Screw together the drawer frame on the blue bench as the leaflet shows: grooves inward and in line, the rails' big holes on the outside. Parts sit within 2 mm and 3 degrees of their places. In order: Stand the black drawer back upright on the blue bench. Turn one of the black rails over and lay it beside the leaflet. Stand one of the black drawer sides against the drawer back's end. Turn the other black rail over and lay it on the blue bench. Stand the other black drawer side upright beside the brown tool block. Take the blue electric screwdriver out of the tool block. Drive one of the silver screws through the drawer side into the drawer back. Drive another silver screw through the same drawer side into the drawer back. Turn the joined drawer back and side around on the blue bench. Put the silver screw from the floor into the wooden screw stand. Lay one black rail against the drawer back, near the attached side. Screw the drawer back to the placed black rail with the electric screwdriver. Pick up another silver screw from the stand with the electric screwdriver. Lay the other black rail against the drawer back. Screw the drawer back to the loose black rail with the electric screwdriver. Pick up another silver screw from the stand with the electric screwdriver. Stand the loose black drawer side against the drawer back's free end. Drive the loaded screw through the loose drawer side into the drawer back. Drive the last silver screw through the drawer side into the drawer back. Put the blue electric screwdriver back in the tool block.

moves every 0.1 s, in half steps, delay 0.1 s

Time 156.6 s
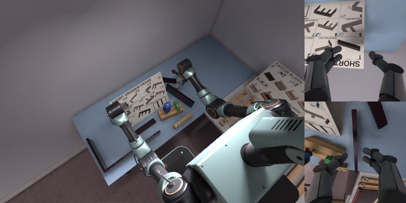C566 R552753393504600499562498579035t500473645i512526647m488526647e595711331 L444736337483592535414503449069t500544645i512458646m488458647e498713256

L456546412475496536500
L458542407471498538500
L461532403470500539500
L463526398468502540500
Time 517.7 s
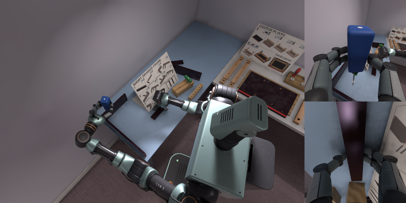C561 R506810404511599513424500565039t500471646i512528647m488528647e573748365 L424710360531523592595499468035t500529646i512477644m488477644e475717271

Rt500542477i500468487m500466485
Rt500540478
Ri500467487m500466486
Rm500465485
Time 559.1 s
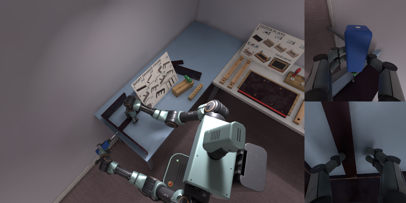C561 R444807378489599487576500435050t500467645i512534647m488533647e522766360 L393813324464570562444431545035t500527645i512475646m488475646e486770257

R511562492 L478506482505498503500
R509554494489498486500 L475508479508498507500
R507544494489498488500t500490503 L477508480510500510500
R503534495490498492500 L480506484508500511500
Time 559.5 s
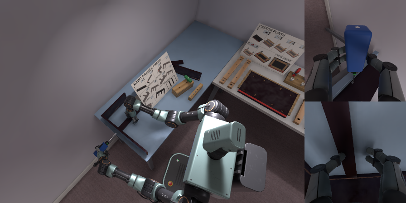C561 R444807378489599487576500435050t500467646i512534647m488533647e522766359 L390813320462567564445428542035t500527645i512475646m488475646e485770254

R499524496492498493500 L485504489506500509500
R497514496493498495500
R495508497495498497500
R498506500 L500498500
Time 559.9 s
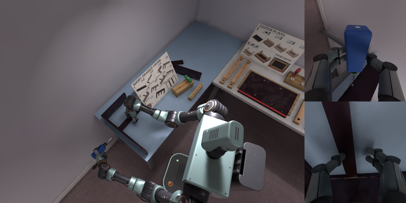C561 R444807378489598487576500435051t500466647i512534647m488533647e523767359 L386814318458561567450423539035t500527645i512474646m488475646e485771251

Lt500462481i500533485
Rt500499499
Rt500500499
Rt500502498
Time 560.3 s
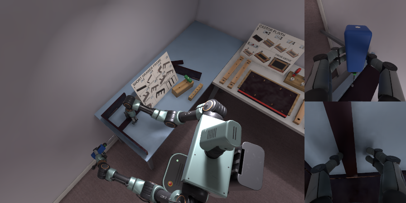C561 R443807378489598486577499436056t500460648i512534647m488533647e522766359 L386814318458561567450423539035t500527645i512475646m488475646e485771250

hold
Rt500503499
Rt500504499
Rt500504499 L506496499
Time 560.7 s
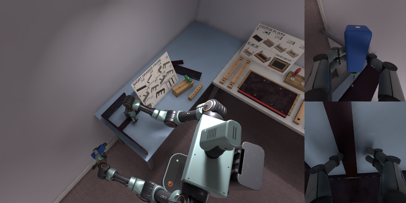C561 R443807378490598485577498436055t500462646i512534647m488533647e522766360 L386814318458561567450423539035t500527645i512475646m488475646e485771250

Rt500504499 L508494498
L509492496
Rt500504500
Rt500505500
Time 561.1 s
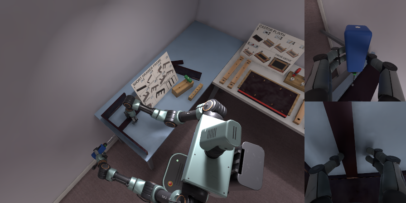C561 R443807378490598485577498436053t500463645i512534647m488533647e522766360 L387814318458561567450423539035t500527645i512475646m488475646e486772250

hold
hold
Rt500504500 Lt500462483i500534485m500534484
R504500497 L504494499
R504490497 L503482495501504504500
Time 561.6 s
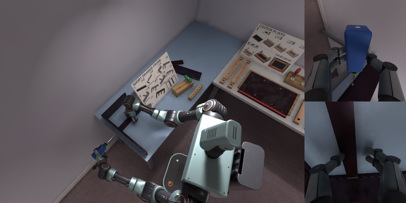C561 R443807378490598485577498436051t500465645i512534647m488533647e522766360 L387813317458561567450423539035t500527645i512475646m488475646e486772250

R502474498 L502466491504510509500
R492450500501498506500 L505440483506518517500
R482428502502498512500t500499500 L510416478505526523500
R466414505502498518500t500498500 L515398476504532530500
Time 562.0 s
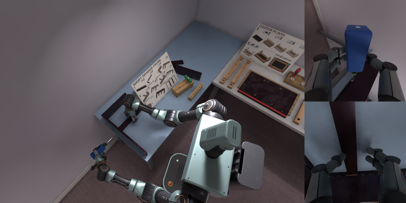C561 R442803378489598485577499436048t500468645i512534647m488533647e521765360 L387807316459557571457419541035t500527645i512475646m488475646e487773247

R455412507503498524500t500497500 L524396479505536534500
R447410509504498528500t500498500 L533398481505538536500
R446408507504496530500 L541398483505538536500
R448404507505496532500 L552400485505540536500
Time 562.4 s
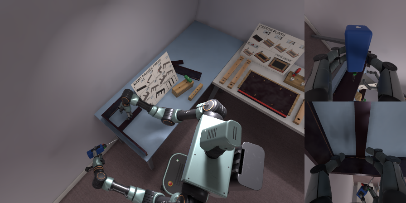C561 R433785379474596487577513437051t500466645i512534647m488533647e517760361 L392786312466546582488412545035t500527645i512475646m488475646e486774238

R452402506505496532500 L562404485504542538500
R456400503505496532500 L569412486504542538500
R460400502504496530500 L574420491504540538500
R464398502504498530500 L582434503504540538500
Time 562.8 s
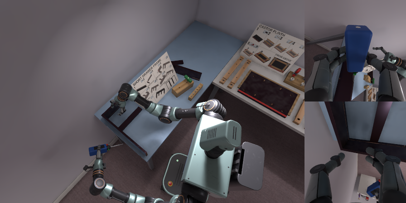C561 R421765380454588489574531440051t500466645i512534647m488533647e512754363 L404767309480537591525412541035t500527645i512475646m488475646e486773229

R467394501505498532500 L592444518504540538500
R473398499504496530500 L594458529504538538500
R475396499506496529500 L597462535506536540500t500462483i500534484m500535483
R479398498506496527500 L603466536507536542500
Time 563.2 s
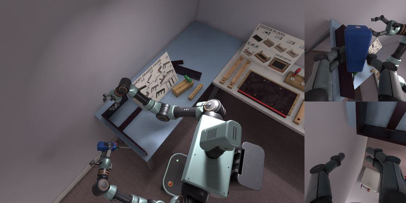C561 R413744380437577491567548443051t500466645i512534647m488533647e509749364 L422755312496531595557423528035t500527645i512475646m488475646e488775228

R485408495505496525500 L602466530509536541500
R491424496503496522500 L605464523511536543500
R495448497501498514500 L604462517511534545500
R500474498502500508500 L604462511514534548500
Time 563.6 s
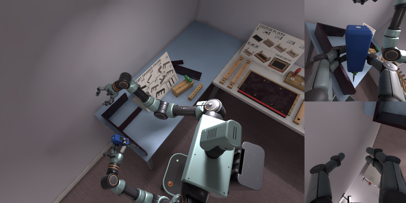C561 R409724380424565491559561447051t500466645i512534647m488533647e506743365 L443748318512527596583444506035t500528646i512475645m488475645e495779234

R502490500 L606460506517534550500
L600464499516532548500
R502498500 L595464496516530548500
L574472495514522538500
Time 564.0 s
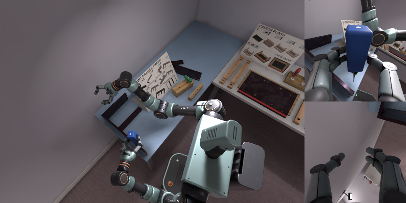C561 R409721380422562491557564448051t500466645i512534647m488533647e505742366 L464741320525524594595476481035t500528646i512475645m488476645e503782241

L550480496512516526500
L524490497
L510494498
L502498500500500500500
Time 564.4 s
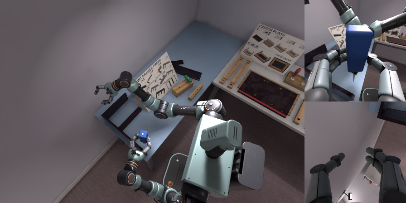C561 R409721380422562491557564448051t500466645i512534647m488533647e505742365 L476737319531522592595498468035t500528646i512476645m488476645e508783246

L502498500
hold
hold
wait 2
L502498498
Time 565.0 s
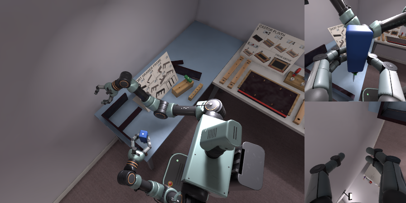C561 R408721380422562491557564448051t500466645i512534647m488533647e505742365 L476737319531522592595498468035t500528646i512476645m488476645e508783246

hold
hold
hold
B500498498
B500492491
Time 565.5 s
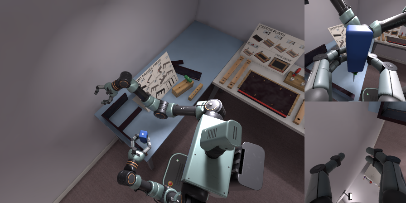C561 R408721380422562491557564448051t500466645i512534647m488533647e505742365 L476737319531522592595498468035t500528646i512476645m488476645e508783246

B500481480
B500469468
L507496513 B499459457
B499450447
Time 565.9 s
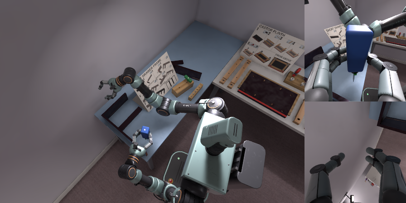C561 R413721388422562495555564446051t500466645i512534647m488533647e512742375 L478737325535522591594498465035t500528646i512476645m488476645e509783256

B498442438
B497437432
B496434428
B496431425
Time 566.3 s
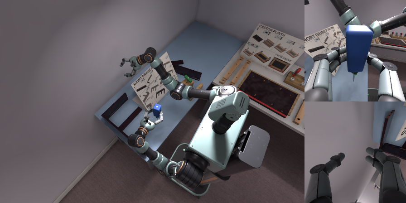C561 R447722440422562509544564436051t500466645i512534647m488533647e539742404 L499737365551522583585498448035t500528646i512476645m488476645e514783287

B496429423
B497430424
B497434428
B497439434
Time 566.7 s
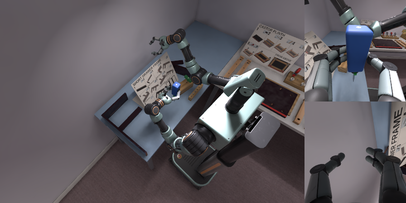C561 R497721488426562526529564428051t500466645i512534647m488533647e579742433 L532737404568522570572498431035t500528646i512476645m488476645e530783324

B497444440
B499454450
B499463458
B500473469
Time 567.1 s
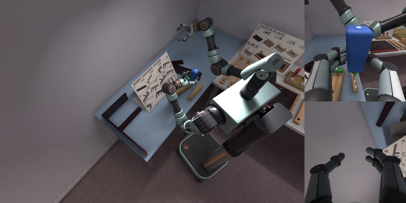C561 R545721519431562538515564424051t500466645i512534647m488533647e615742450 L565737430579523557559498419035t500528646i512476645m488476645e547783351

B500484483
hold
hold
hold
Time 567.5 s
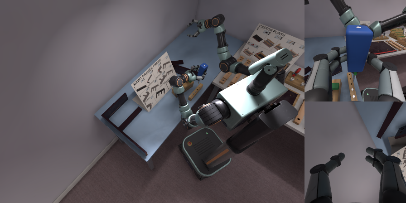C561 R563721527434562542511563423051t500466645i512534647m488533647e628742454 L577737438582523552554498416035t500528646i512476645m488476645e554783360

hold
hold
hold
hold
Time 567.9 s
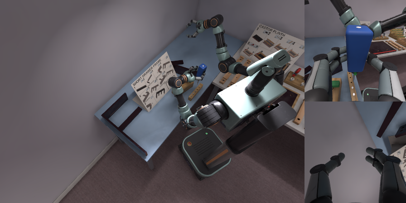C561 R561721526434562542511564424051t500466645i512534647m488533647e628742454 L575737436582522552554498416035t500528646i512476645m488476645e554783360

hold
hold
hold
L504514499
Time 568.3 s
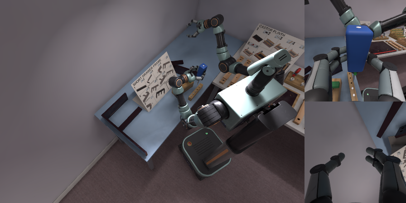C561 R561721526434562542511564424051t500466645i512534647m488533647e628742454 L575737437582522552554498416035t500528646i512476645m488476645e554783360

L509532502
L511556504
L511568504
L509568502
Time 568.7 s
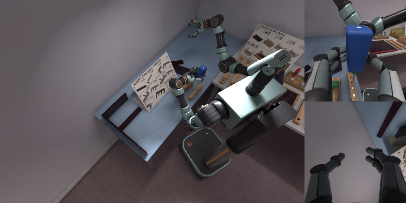C561 R561721526434562542511564424051t500466645i512534647m488533647e628742454 L576743438582522552554498416035t500528646i512476645m488476645e559784357

L506560501
L502542500
L502526498
hold
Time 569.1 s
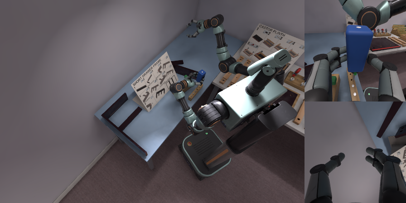C561 R561721526434562542511564424051t500466645i512534647m488533647e628742454 L578756438582522552554498416035t500528646i512476645m488476645e565785350

hold
L500496498500500502500
hold
hold
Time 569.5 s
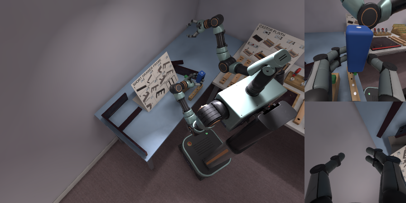C561 R561721526434562542511564424051t500466645i512534647m488533647e628742454 L577758438582522552554498416035t500528646i512476645m488476645e566786350

hold
L499502494500498500500
L496506491500496500500
L494508489502496500500
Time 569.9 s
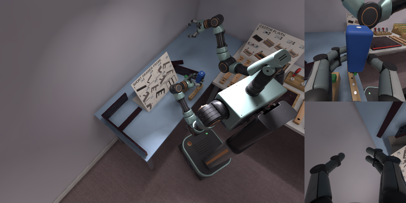C561 R561721526434562542511564424051t500466645i512534647m488533647e628742454 L577758438582523553555498416035t500528646i512476645m488476645e565786349

L494508489502496500500
L496504493
hold
hold
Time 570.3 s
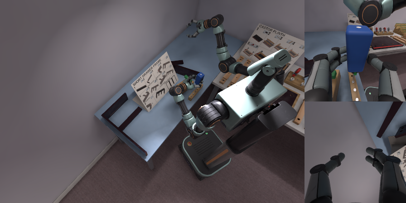C561 R561721526434562542511564424051t500466645i512534647m488533647e628742454 L576760436581522555557499418035t500528646i512476645m488476645e564786344

hold
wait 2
L502498498
L502500498500498502500
L502502500
